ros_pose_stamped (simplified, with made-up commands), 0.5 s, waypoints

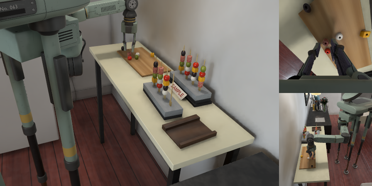R 768 165 71, 0 0 -100, 56 -83 0, 31. Base. Camera -249 -710 598, 67 52 -53, 63 -78 4
pose: {position: {x: 0.7683, y: 0.1654, z: 0.0712}, orientation: {x: -0.956, y: -0.294, z: 0.001, w: 0.001}}
gripper: {position: 0.0315}
base: {forward: 0.0000, left: 0.0000, turn_left: 0.000}

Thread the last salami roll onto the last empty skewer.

pose: {position: {x: 0.7685, y: 0.1651, z: 0.0452}, orientation: {x: -0.956, y: -0.294, z: 0.001, w: 0.001}}
